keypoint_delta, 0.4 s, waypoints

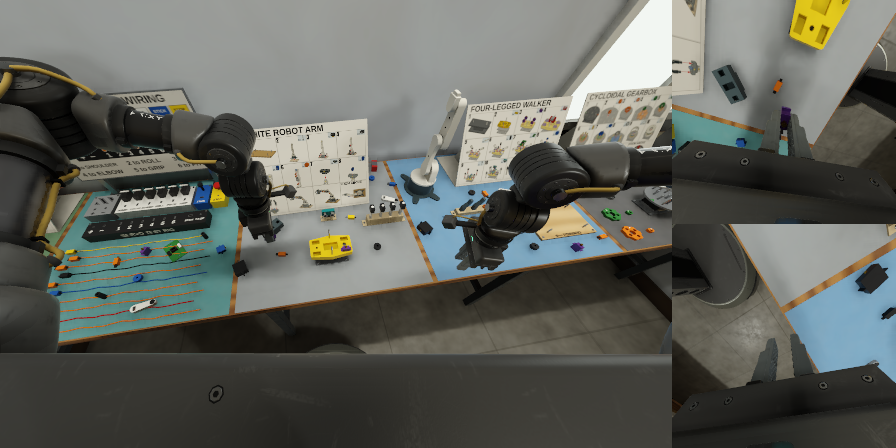R 325 530 254, 0 100 0, 15 0 99, 19. L -184 523 328, 0 100 -1, 27 -1 -96, 11. Base. Head 0 55. Camera 1476, 0 82 57, 100 0 0

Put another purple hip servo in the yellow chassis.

R500500500 L603507532496501511506501490 B500500500
